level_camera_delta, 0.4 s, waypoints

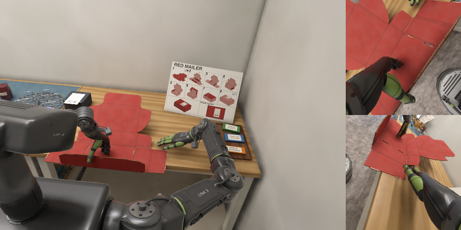R 76 763 770, -4 100 2, -93 -4 37, 29, tips 55 104 74, 26 143 97, 4 153 103, -17 146 97, -39 121 88. L -276 728 693, -18 92 -34, -40 -38 -83, 96, tips 16 10 123, 21 -106 124, 4 -105 125, -13 -107 122, -27 -102 103. Base. Camera 1587, 4 57 82, 100 -7 0

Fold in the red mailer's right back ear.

R480515533502508504499t500500500i500500500m500500500r500501500l499502497 L499510498496500501500t499498500i500499500m501481496r500500500l499498498 B500500500
